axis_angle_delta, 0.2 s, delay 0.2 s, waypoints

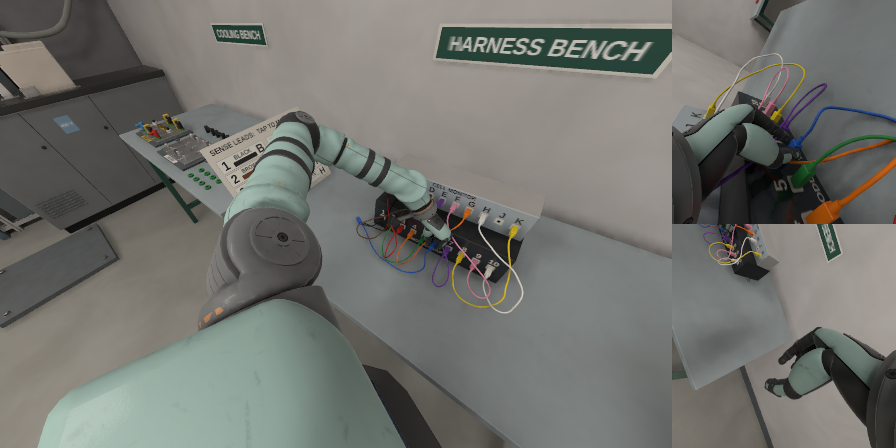R 418 -355 353, 18 -18 -97, 72 70 0, 15, tips 13 20 104, 13 59 105, 5 36 62. L 470 305 58, 18 8 -98, -38 92 0, 1, tips 14 -29 105, 15 -46 106, 6 -37 53. Base. Head 62 44. Camera 64 70 577, 29 63 -72, 88 -47 -6

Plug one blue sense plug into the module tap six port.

right position: 0.1 0.1 0.0; rotation: 0.10 0.12 -0.99 0.3; gripper: 1.5; thumb: 0.0 0.0 0.0; index: 0.0 0.1 0.0; middle: 0.0 0.0 0.0
left position: 0.8 0.5 0.0; rotation: 0.16 -0.81 0.56 0.3; gripper: 0.0; thumb: 0.3 -3.4 -1.8; index: 0.6 3.3 -2.1; middle: 0.0 -0.1 0.0
base: 0.0 0.0 -0.1
